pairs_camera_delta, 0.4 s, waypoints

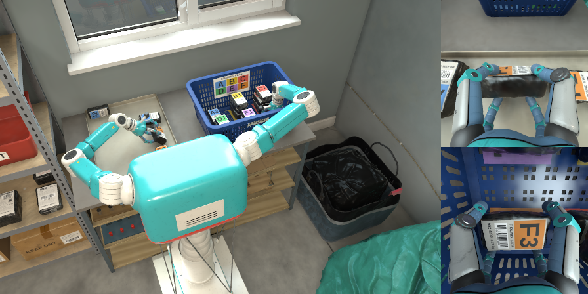R 280 -143 2014, -8 69 72, 39 -64 66, 108, tips 0 -63 124, 64 0 123, 0 59 124, -60 0 124. L -338 -70 1923, 68 26 68, 70 2 -71, 70, tips 0 43 123, 41 0 123, 0 -40 123, -38 0 123. Base. Camera 1447, 0 -67 -75

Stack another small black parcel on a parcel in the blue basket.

R: position x=-42 y=-85 z=-121 rotation rx=+0.0 ry=+0.2 rz=-0.1 grip=+18 thumb thumb_x=+0 thumb_y=-11 thumb_z=-1 index index_x=+10 index_y=+0 index_z=+0 middle middle_x=+0 middle_y=+14 middle_z=-1 ring ring_x=-13 ring_y=+0 ring_z=-1 | L: position x=-43 y=-5 z=-50 rotation rx=-1.6 ry=-2.6 rz=+2.4 grip=+31 thumb thumb_x=+0 thumb_y=+14 thumb_z=+0 index index_x=+16 index_y=+0 index_z=-1 middle middle_x=+0 middle_y=-18 middle_z=+0 ring ring_x=-18 ring_y=+0 ring_z=+0
